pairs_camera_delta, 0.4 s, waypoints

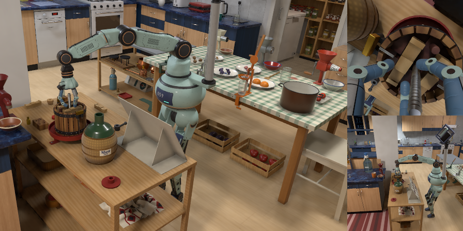R -551 -63 1844, 5 94 33, -73 -20 66, 43, tips 0 -29 147, 26 15 147, -25 15 146. Base. Camera 1021, 8 -89 -44

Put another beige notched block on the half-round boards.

position x=+10 y=-94 z=-40 rotation rx=+0.4 ry=+13.7 rz=+6.1 grip=+14 thumb thumb_x=+0 thumb_y=-7 thumb_z=+0 index index_x=+6 index_y=+4 index_z=+0 middle middle_x=-7 middle_y=+4 middle_z=+0
